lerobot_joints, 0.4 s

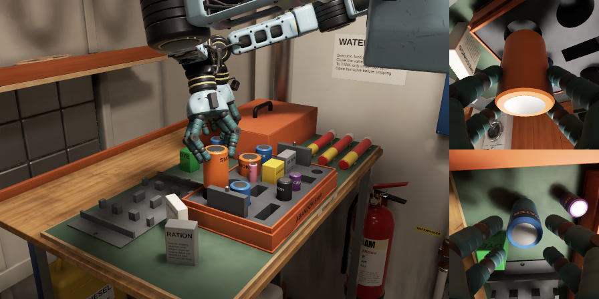R joints 69 21 -90 60 -104 74 43, 560 -138 1018, 0 0 -100, -100 3 0, 39, tips 18 -27 131, 19 28 131, -19 28 131, -19 -28 131. L joints 75 16 -100 76 -88 94 -58, 410 87 1055, -36 22 -91, -50 -87 -1, 39, tips 19 28 130, 19 -27 131, -19 -26 130, -19 27 131. Torso joints 939. Base. Camera -77 761 1382, 53 -77 -36, -83 -56 -1
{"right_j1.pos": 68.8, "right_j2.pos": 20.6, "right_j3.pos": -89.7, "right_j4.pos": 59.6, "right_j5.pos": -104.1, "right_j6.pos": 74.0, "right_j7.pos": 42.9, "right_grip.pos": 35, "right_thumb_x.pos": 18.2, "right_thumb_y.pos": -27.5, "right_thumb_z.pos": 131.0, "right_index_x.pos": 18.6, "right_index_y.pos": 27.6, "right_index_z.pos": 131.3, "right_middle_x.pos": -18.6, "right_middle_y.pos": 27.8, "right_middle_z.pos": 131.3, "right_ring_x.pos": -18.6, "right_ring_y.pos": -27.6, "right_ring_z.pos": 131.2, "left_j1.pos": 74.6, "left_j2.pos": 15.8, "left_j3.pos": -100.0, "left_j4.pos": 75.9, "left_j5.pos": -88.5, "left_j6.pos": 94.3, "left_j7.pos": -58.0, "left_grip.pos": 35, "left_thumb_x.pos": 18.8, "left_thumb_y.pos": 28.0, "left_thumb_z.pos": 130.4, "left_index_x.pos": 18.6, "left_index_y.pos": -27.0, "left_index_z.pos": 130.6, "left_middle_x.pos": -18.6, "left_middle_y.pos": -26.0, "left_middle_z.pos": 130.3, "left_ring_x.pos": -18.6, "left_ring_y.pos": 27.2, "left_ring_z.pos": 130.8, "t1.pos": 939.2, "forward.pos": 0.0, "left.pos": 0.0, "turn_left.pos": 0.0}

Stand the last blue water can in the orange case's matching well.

{"right_j1.pos": 68.8, "right_j2.pos": 20.3, "right_j3.pos": -89.7, "right_j4.pos": 59.4, "right_j5.pos": -104.1, "right_j6.pos": 74.0, "right_j7.pos": 43.0, "right_grip.pos": 35, "right_thumb_x.pos": 18.1, "right_thumb_y.pos": -27.5, "right_thumb_z.pos": 131.0, "right_index_x.pos": 18.6, "right_index_y.pos": 27.2, "right_index_z.pos": 131.2, "right_middle_x.pos": -18.6, "right_middle_y.pos": 27.9, "right_middle_z.pos": 131.2, "right_ring_x.pos": -18.6, "right_ring_y.pos": -27.7, "right_ring_z.pos": 131.2, "left_j1.pos": 74.7, "left_j2.pos": 16.1, "left_j3.pos": -100.0, "left_j4.pos": 76.2, "left_j5.pos": -88.5, "left_j6.pos": 94.3, "left_j7.pos": -58.0, "left_grip.pos": 22, "left_thumb_x.pos": 18.5, "left_thumb_y.pos": 16.7, "left_thumb_z.pos": 128.1, "left_index_x.pos": 18.6, "left_index_y.pos": -7.4, "left_index_z.pos": 125.0, "left_middle_x.pos": -18.6, "left_middle_y.pos": -7.8, "left_middle_z.pos": 125.0, "left_ring_x.pos": -18.1, "left_ring_y.pos": 9.4, "left_ring_z.pos": 126.1, "t1.pos": 939.2, "forward.pos": -0.1, "left.pos": 0.1, "turn_left.pos": 0.0}
